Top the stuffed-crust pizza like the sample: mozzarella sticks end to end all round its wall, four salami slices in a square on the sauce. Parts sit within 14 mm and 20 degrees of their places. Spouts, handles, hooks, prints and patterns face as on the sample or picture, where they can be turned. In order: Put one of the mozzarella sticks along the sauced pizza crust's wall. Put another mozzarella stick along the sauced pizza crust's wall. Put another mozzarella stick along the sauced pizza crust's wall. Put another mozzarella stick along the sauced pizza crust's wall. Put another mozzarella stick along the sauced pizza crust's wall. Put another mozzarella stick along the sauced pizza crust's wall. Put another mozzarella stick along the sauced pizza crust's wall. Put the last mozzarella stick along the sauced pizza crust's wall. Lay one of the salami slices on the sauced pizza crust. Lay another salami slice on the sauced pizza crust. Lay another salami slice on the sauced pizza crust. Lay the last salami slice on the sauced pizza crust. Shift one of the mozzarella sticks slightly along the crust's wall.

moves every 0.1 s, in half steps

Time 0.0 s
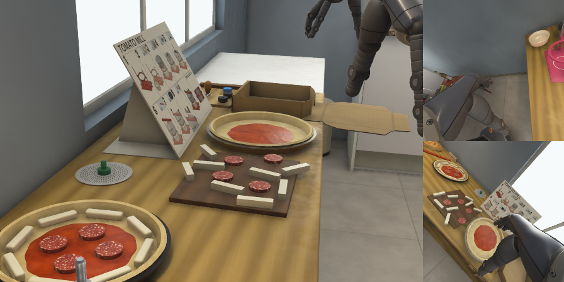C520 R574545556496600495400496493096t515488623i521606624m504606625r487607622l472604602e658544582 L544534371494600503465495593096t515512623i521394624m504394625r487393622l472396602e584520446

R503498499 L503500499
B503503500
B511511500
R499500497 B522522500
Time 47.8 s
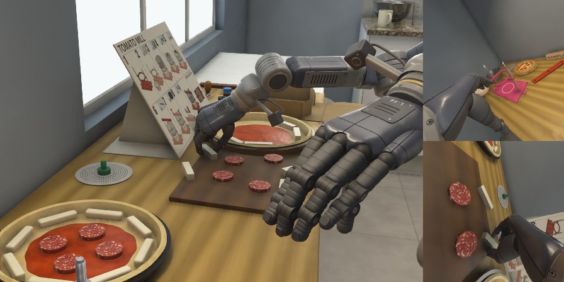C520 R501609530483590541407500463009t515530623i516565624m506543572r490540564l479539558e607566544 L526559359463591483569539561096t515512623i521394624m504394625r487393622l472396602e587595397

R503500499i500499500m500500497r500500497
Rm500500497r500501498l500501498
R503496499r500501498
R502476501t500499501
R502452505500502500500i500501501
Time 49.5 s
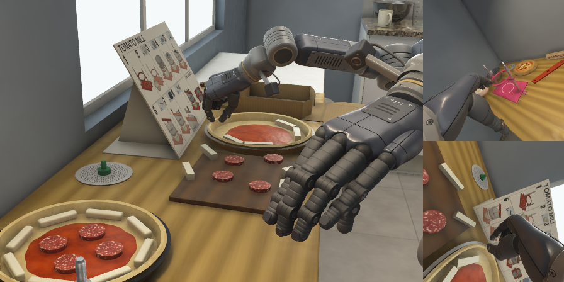C520 R506595547489589544401494486000t515536624i516558625m506544573r490540565l478539558e611563550 L526559359463591483569539561096t515512623i521394624m504394625r487393622l472396602e587595397

R498506477501492498500t500498500i500502500
R493514454502486496500t500494500i499506500m500500501r500500501l501500501
R490520438500476496500t500491500i499509500m500500502
R488520432501470494500
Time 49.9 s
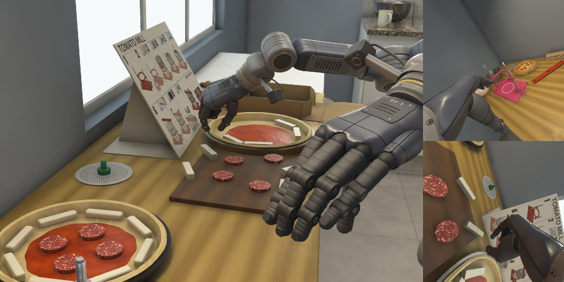C520 R504599537486590542404498473010t515529624i515565625m506544574r490540566l479539559e609564548 L526559359463591483569539561096t515512623i521394624m504394625r487393622l472396602e587595397

R489518439501476494500
R492514452502484496500
R499508475500492500500
R502500492
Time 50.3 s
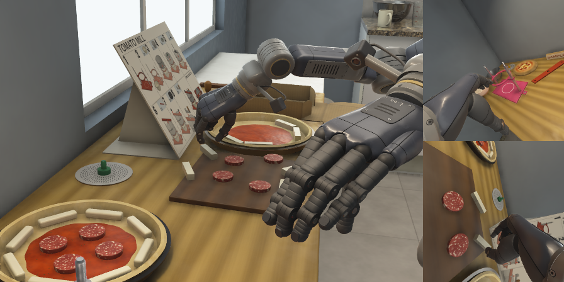C520 R502601528483589541407500463014t515526624i515567625m506544575r490540566l479539559e606564545 L526560359463591483569539561096t515512623i521394624m504394625r487393622l472396602e587595397

hold
R502498501
R501504503
R501522507
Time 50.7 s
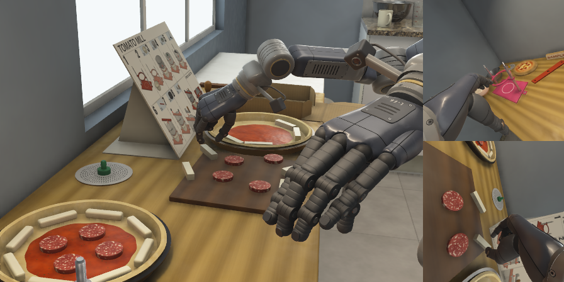C520 R501602529483590541407500463014t515526624i515567625m506544575r490540566l479539559e606564545 L526559359463591483569539561096t515512623i521394624m504394625r487393622l472396602e587595397

R500538509e502506496
R500538509
R500526504500500500500
R502514501
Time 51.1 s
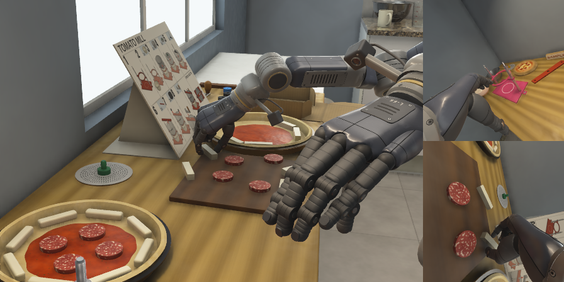C520 R501609530483590541407500463015t515526624i515567625m506544575r490540566l479539559e607566544 L526559359463591483569539561096t515512623i521394624m504394625r487393622l472396602e587595397

hold
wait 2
Rt501505500i500495500
Rt501510500
Rt501505500i500499500
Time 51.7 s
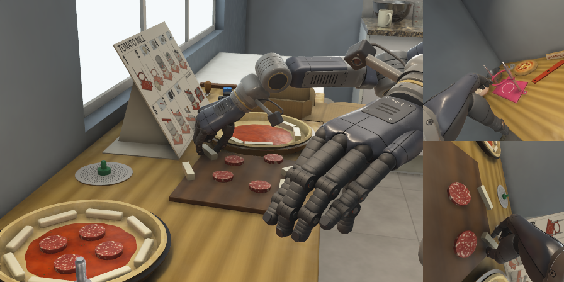C520 R501609530483590541407500463011t514529624i515566626m506544575r490540566l479539559e607566544 L526560359463591483569539561096t515512623i521394624m504394625r487393622l472396602e587595397

Rt502500500i501498499m500500498r500500499l500500499
Rr500500498
Rm500500497l500500498
R504496500r500501498
R504476500
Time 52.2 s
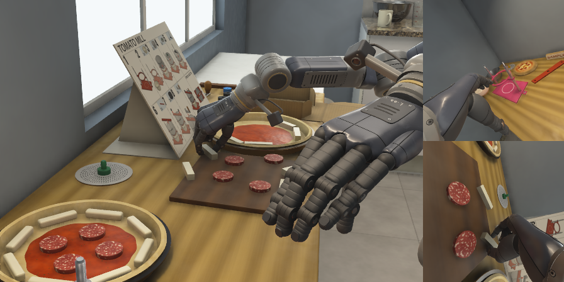C520 R501609530484590541407500463010t514530624i516565625m506544572r490540564l479539557e607566544 L526560359463591483569539561096t515512623i521394624m504394625r487393622l472396602e587595397

R505450507499502502500
R510434529498512504500t500501500i500498500
R515436552500524504500
R521458572499530506500t500504500i500497500m500500503r500499503l500500502e515490520
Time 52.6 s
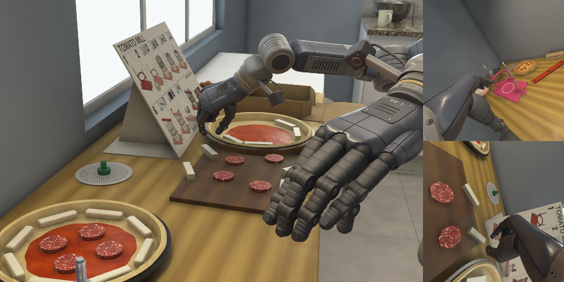C520 R503597536485589542404498472009t515530624i516563625m506544571r490541563l479539557e608563547 L526559359463591483569539561096t515512623i521394624m504394625r487393622l472396602e587595397

R522482584499534506500t500504500i500497500e522498519
R523496586499534506500t500504500i500497500l500500502e523506513
R522504584500534509500t500503500i500497500e521510508
R520510574501530507500i500499500m500500499r500500499
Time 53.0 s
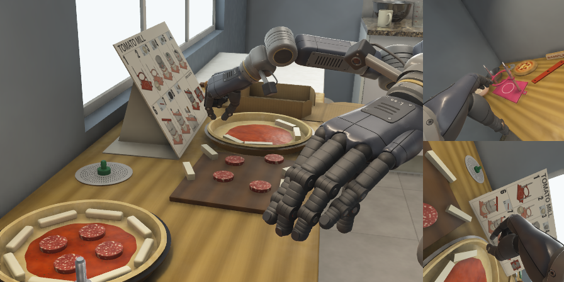C520 R507595553491589544400493493003t515534624i516560625m506544574r490540566l478539559e613564551 L526559359463591483569539561096t515512623i521394624m504394625r487393622l472396602e587595397

R513508542i500498500m499500500r500501500
Rt500501500r500500499
R501498498502500501500t500502500m500500499r500500499l500500499
R502498496m501500500r499500500l501500500
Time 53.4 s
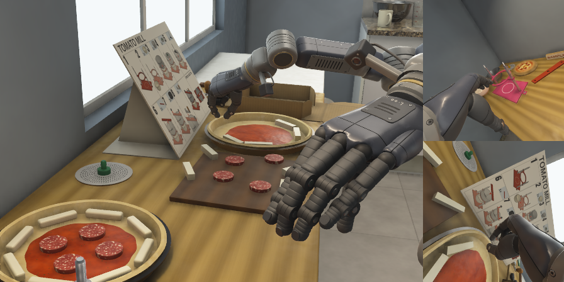C520 R509597560493589545401491504000t516536624i516558625m506544574r490540565l478539559e615565551 L526559359463591483569539561096t515512623i521394624m504394625r487393622l472396602e587595397

Ri500499500m500500499r500500499l501500499
Rt500499500i500500501m500500501r500500501l500500501
R502498496t499494500i499505500
R499496479500496500500t499490500i499510500
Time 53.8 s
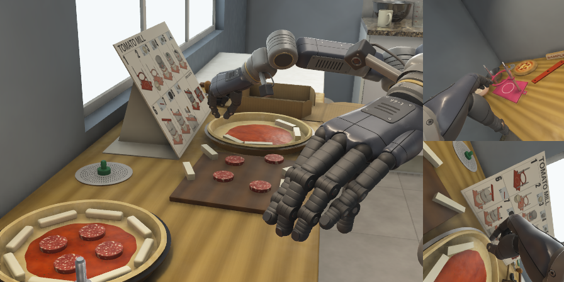C520 R509597560493589546401490504001t515535624i516559626m506544574r490540566l478539560e615565551 L526559359463591483569539561096t515512623i521394624m504394625r487393622l472396602e587595397

R493496459499488497500
R490496442500480496500
R488494432501474494500i500502500
R487496430501472494500
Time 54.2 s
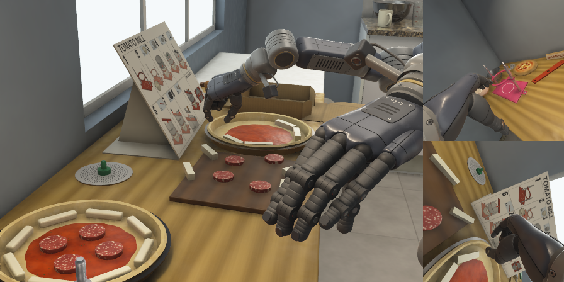C520 R506596549490589544401494490013t515527624i515567625m506544574r490540566l478539560e612565549 L526559359463591483569539561096t515512623i521394624m504394625r487393622l472396602e587595397

R488500432501472494500
R488508432501470494500e479490492
R487516434501472494500e480490490
R490522446500480496500
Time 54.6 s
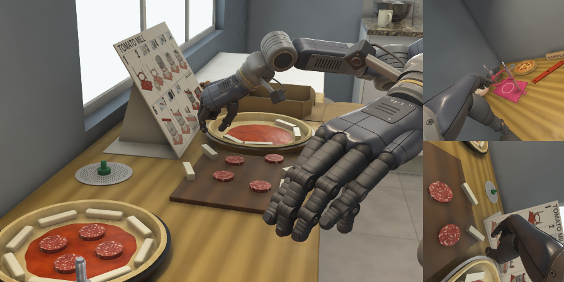C520 R503598534485589543405499469014t515527624i515567625m506544574r490540566l478539560e608563547 L526559359463591483569539561096t515512623i521394624m504394625r487393622l472396602e587595397

R494522462499488497500
R500514482498494499500
hold
R502498501
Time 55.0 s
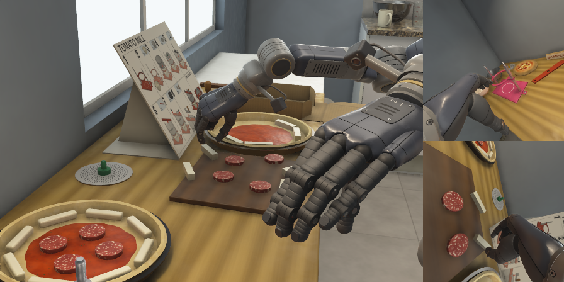C520 R502601529484590541407500463014t515527624i515567625m506544574r490540566l478539560e607564546 L526560359463591483569539561096t515512623i521394624m504394625r487393622l472396602e587595397

hold
R502502501
R499520506
R499538511
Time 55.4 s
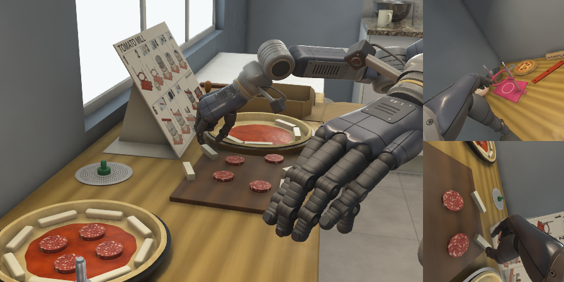C520 R502603529484590541407500463014t515527624i515567625m506544574r490540566l478539560e607564545 L526559359463591483569539561096t515512623i521394624m504394625r487393622l472396602e587595397

R500538509
R500528504
R502514501
hold
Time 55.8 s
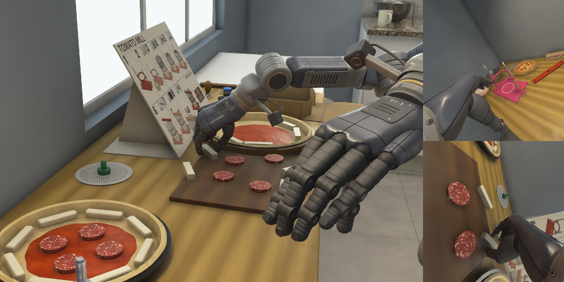C520 R501609530483590541407500463014t514527624i515567625m506544574r490540566l478539560e607566544 L526559359463591483569539561096t515512623i521394624m504394625r487393622l472396602e587595397

Rt501499500
hold
Rt502504500i500496500
Ri500495500
Rt501504500i500495500
Rt501505500i500500499
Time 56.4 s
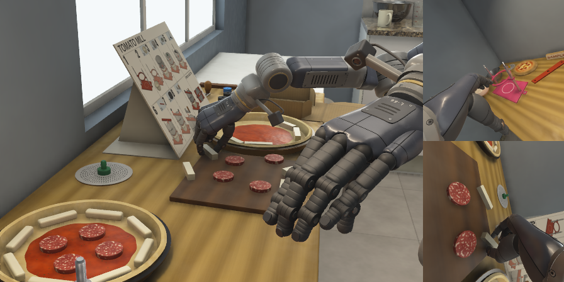C520 R501609530484590541407500463011t514529624i515565626m506544574r490540566l478539560e607566544 L526559359463591483569539561096t515512623i521394624m504394625r487393622l472396602e587595397

hold
Rt501504500
Rt502505500
Rt502502500i500498500m500500499r500500499l501500499
Rt502501499m500500498l501500498
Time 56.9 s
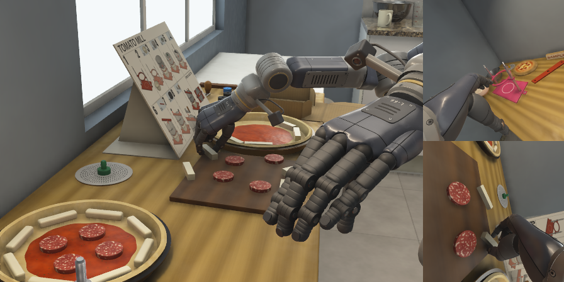C520 R501609530484590541407500463008t513532625i515566625m506544574r490540566l478539560e607566544 L526559359463591483569539561096t515512623i521394624m504394625r487393622l472396602e587595397

Rt502502499i500497500r500500498
Rm500500498
hold
Rl500500499
Rr500501499
hold
R503500499
R503498499
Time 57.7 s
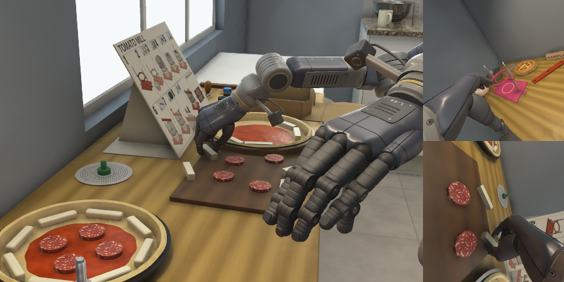C520 R501609530484590541407500463007t514533624i515565625m506544572r490541563l479539557e607566544 L526559359463591483569539561096t515512623i521394624m504394625r487393622l472396602e587595397

R503496499
hold
hold
hold
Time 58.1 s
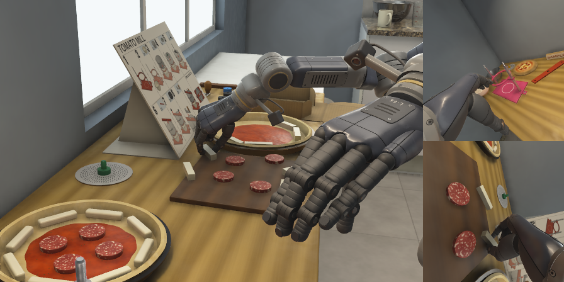C520 R501609530484590541407500463005t515534624i515564625m506544572r490541563l479539557e607566544 L526559359463591483569539561096t515512623i521394624m504394625r487393622l472396602e587595397

hold
hold
hold
hold
R502494501
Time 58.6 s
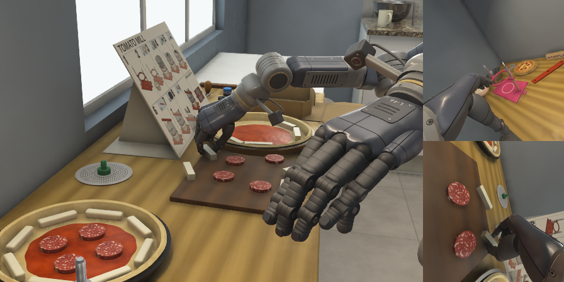C520 R501609530484590541407500463005t515534624i515564625m506544571r490541563l479539557e607566544 L526559359463591483569539561096t515512623i521394624m504394625r487393622l472396602e587595397

R502474501
R502452505500502500500
R508440529501512503500e498476519
R514440553499522506500i500498500m500500503r500499503l500500502
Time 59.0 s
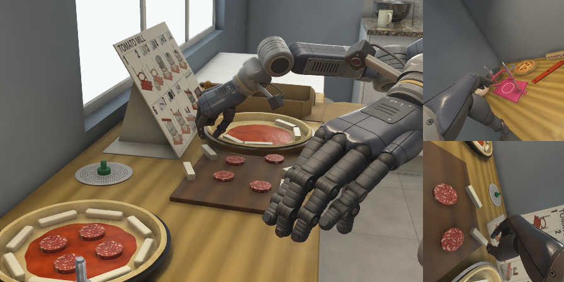C520 R502599534485589542405499469005t515534624i515564625m506544572r490541563l479539557e607563546 L526560358463591483569539561096t515512623i521394624m504394625r487393622l472396602e587595397

R519458571499528506500t500502500i500496500
R521480581499532506500l500500502
R520496583498534508500i501496500
R520504583500534509500t500499500i500499500m500500499r500501499
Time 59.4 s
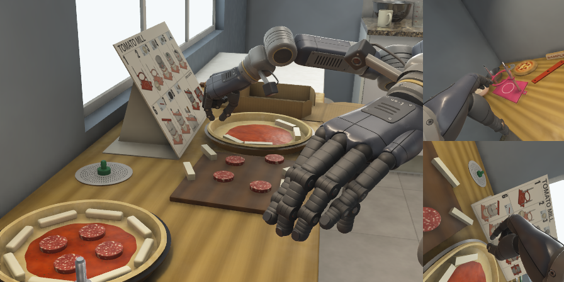C520 R506595552490589544401493493001t515536624i516559625m506544574r490540566l479539559e612564550 L526559359463591483569539561096t515512623i521394624m504394625r487393622l472396602e587595397

R519510580501532507500t500500501i500498500m499500500r500501500e516506508
R513510551500520504500t499500500m500500499r500500499e510500507
R505504518t500499500i500500501m500500501r500500501
Rt500502500i500498500m500499500r499500500
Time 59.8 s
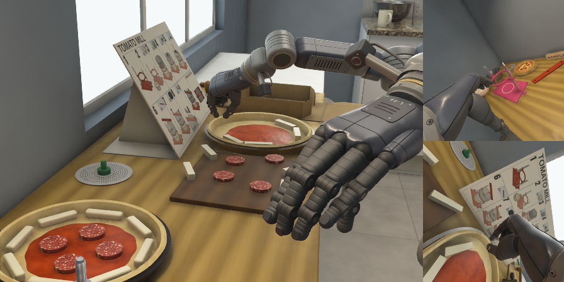C520 R508597561493589545401490505001t515535624i516559626m506544574r490540566l479539559e614565551 L526559359463591483569539561096t515512623i521394624m504394625r487393622l472396602e587595397

Rt500500501i500499500m500500501r500500501
Rt500498500i500501499
R500498487498496499500t500492500i499508500
R496496467495492497500
